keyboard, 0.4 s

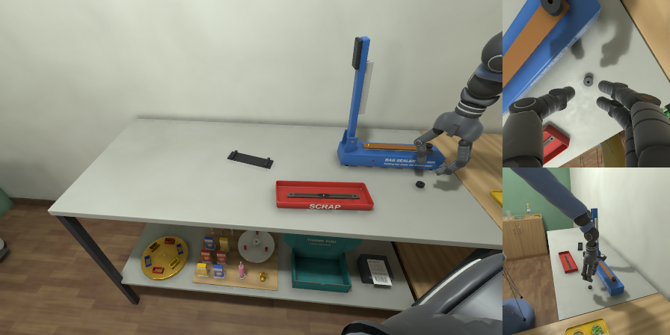R 584 488 588, -3 100 0, 63 2 -77, 37, tips 0 -30 176, 15 29 178, -15 29 178. Camera 590, 0 65 76, 100 1 0

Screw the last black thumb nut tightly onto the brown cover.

> a3 f31 s3 q13 j1 x1
